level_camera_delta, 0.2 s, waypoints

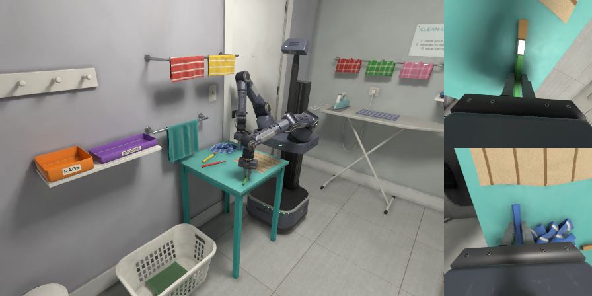R 150 770 1781, 0 100 0, -68 0 -73, 15. L 162 777 1334, 0 100 1, 93 0 -36, 15. Base. Camera 796, 0 40 92, 100 -1 0

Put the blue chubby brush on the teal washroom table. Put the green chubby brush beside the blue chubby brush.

R511483487500501500497 L501493500499493500497 B500500500
